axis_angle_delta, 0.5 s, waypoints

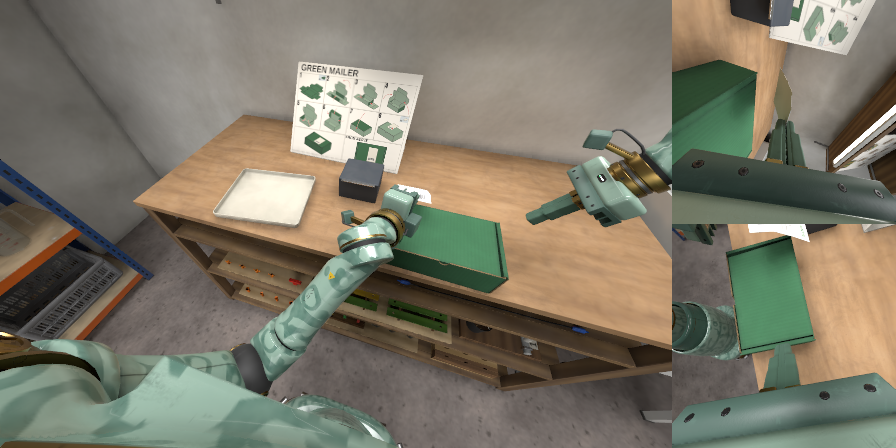R 570 -272 963, 2 48 -88, 100 -3 1, 0. L 563 -35 954, 91 -34 -22, 23 -1 97, 0. Base. Head 17 50. Camera 170 22 1297, 62 19 -77, 29 -96 0

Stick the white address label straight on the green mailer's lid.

right position: 0.0 0.0 0.0; gripper: 0.0
left position: -5.0 -10.1 -0.9; rotation: 0.11 0.20 -0.97 1.1
base: 0.0 0.0 0.0
